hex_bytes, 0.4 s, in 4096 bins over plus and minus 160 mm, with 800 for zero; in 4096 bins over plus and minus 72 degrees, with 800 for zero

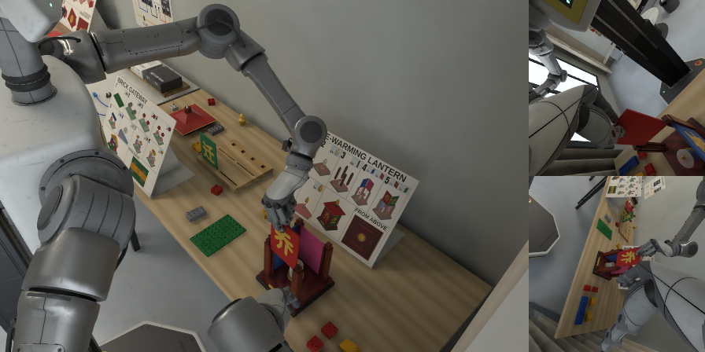R 53 698 347, 52 85 -4, -17 15 97, 104, tips 9 -10 133, 25 112 135, 7 113 135, -11 113 131. L 55 748 651, 20 93 -30, 78 4 63, 0, tips 18 -44 133, 18 -57 134, 7 -49 68, -11 -46 60. Base. Camera 1031, 1 67 74, 100 -1 0

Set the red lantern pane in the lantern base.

80080080080080080000080080080080080080080080080080080080086980D8EB7F27F57F6FFF7F3800800800800800800800800800800800800800800
